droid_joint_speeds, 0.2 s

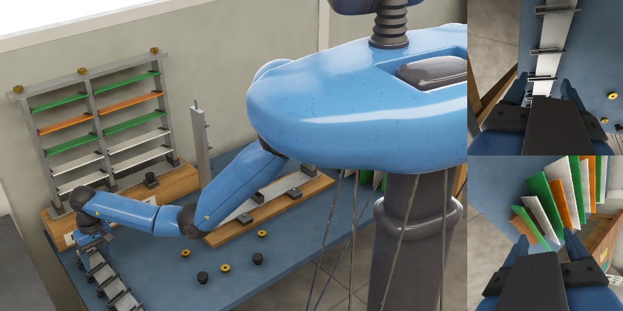R joints 38 -11 131 19 -89 -120, 414 -385 147, 59 -4 -81, 81 -3 59, 73. L joints 56 34 69 -1 -103 -39, 387 680 100, 0 2 -100, 29 -96 -2, 69. Torso joints 560. Base. Camera -754 605 1074, 81 -26 -52, -35 -93 -7

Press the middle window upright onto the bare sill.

[0.00, 0.00, 0.00, 0.00, 0.00, 0.00, 0.23, 0.00, 0.00, -0.28, -0.03, 0.26, 0.00, 0.27, 0.000, 0.000, 0.000, 0.00]
